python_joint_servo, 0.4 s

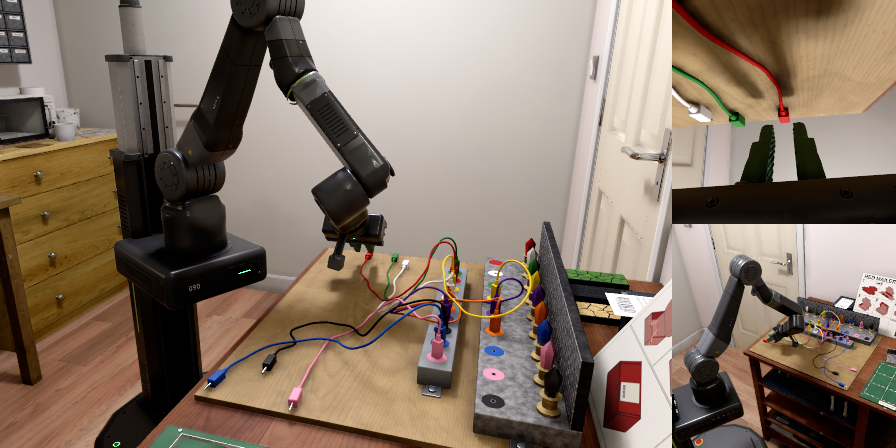R joints -8 44 89 48 76 44, 442 173 50, -37 67 -64, -87 -48 -1, 17. Torso joints 391. Camera 1119 -547 407, -69 66 -30, 69 73 0
arm.servo_j([-0.144, 0.776, 1.548, 0.834, 1.321, 0.772])
arm.gripper.move(0.017)
torso.move(0.391)

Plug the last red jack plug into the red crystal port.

arm.servo_j([-0.183, 0.801, 1.558, 0.850, 1.291, 0.755])
